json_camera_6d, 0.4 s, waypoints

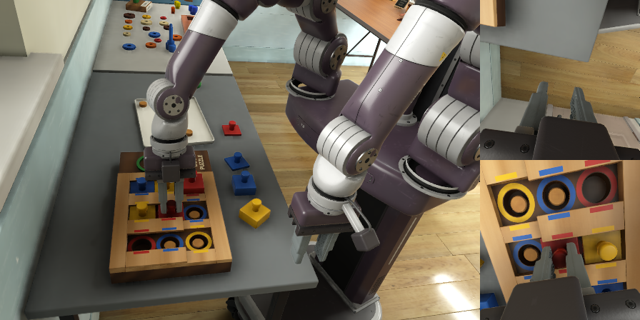R -142 92 748, -6 90 44, -97 5 -22, 20. L 118 157 620, -12 79 60, 97 -3 23, 33. Base. Camera 603, 12 -79 -60
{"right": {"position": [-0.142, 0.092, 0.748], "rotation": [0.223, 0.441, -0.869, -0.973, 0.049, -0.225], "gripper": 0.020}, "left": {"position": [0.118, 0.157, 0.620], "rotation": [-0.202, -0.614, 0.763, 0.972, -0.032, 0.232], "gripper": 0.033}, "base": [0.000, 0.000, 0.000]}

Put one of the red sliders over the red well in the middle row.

{"right": {"position": [-0.148, 0.092, 0.747], "rotation": [0.225, 0.439, -0.870, -0.972, 0.043, -0.229], "gripper": 0.033}, "left": {"position": [0.118, 0.157, 0.620], "rotation": [-0.202, -0.614, 0.763, 0.972, -0.033, 0.231], "gripper": 0.033}, "base": [0.000, 0.000, 0.000]}
